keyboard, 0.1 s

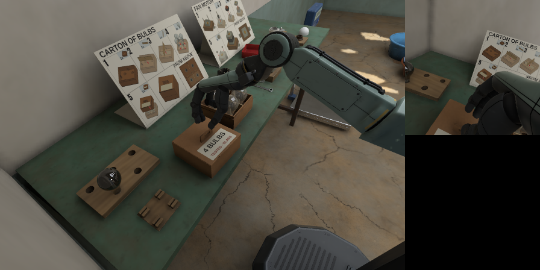R -15 411 469, -27 94 -23, -77 -6 64, 22, tips 20 36 149, 31 76 150, 8 77 149, -13 48 79. Camera 546, -4 71 70, 100 6 0

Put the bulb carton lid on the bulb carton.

> f8
